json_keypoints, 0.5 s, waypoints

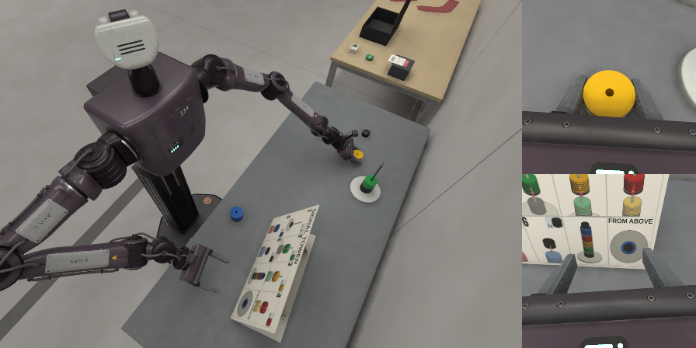R 436 -238 990, 78 24 -58, 29 -96 0, 85. L 635 603 821, 75 31 -58, 39 -92 0, 55. Base. Camera 635 -356 1937, -27 46 -85, 84 54 3
{"right": {"points": [342.7, -266.0, 1060.5, 420.6, -187.6, 990.4, 451.1, -287.8, 990.5]}, "left": {"points": [544.5, 565.6, 891.4, 649.0, 568.7, 821.6, 620.0, 637.6, 821.3]}, "base": [0.0, 0.0, 0.000]}

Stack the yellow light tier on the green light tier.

{"right": {"points": [342.6, -266.0, 1060.6, 420.6, -187.5, 990.6, 451.1, -287.6, 990.6]}, "left": {"points": [545.0, 565.1, 903.9, 648.3, 571.1, 834.1, 621.8, 634.2, 833.8]}}
